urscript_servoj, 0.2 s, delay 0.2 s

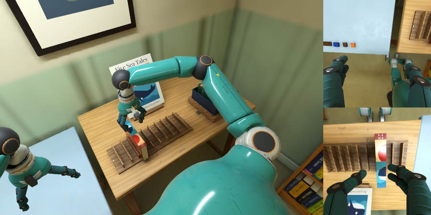R joints 136 43 -82 89 111 -92 -14, 489 6 176, -1 -1 -100, -1 100 -1, 47, tips 0 -33 146, 12 32 147, -12 32 146. L joints 143 110 -82 123 -60 106 -42, 359 345 240, 0 0 -100, 0 -100 0, 126, tips 0 75 145, 12 -74 147, -12 -74 147. Torso joints 354. Base. Camera -28 170 783, 61 -37 -70, -56 -83 -5
servoj([2.3797, 0.7436, -1.4301, 1.5573, 1.9370, -1.6010, -0.2525]) # right
rq_move(160) # right
set_thumb([0.000, -0.033, 0.146]) # right
set_index([0.012, 0.032, 0.147]) # right
set_middle([-0.012, 0.032, 0.146]) # right
servoj([2.4939, 1.9114, -1.4359, 2.1533, -1.0508, 1.8582, -0.7318]) # left
rq_move(0) # left
set_thumb([0.000, 0.075, 0.145]) # left
set_index([0.012, -0.074, 0.147]) # left
set_middle([-0.012, -0.074, 0.147]) # left
set_torso([0.354])
set_base([0.000, 0.000, 0.0000])

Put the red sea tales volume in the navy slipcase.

servoj([2.3894, 0.7164, -1.4460, 1.5409, 1.9404, -1.5723, -0.2459]) # right
rq_move(159) # right
servoj([2.4933, 1.9124, -1.4365, 2.1535, -1.0511, 1.8568, -0.7329]) # left
set_base([0.000, 0.000, -0.0001])
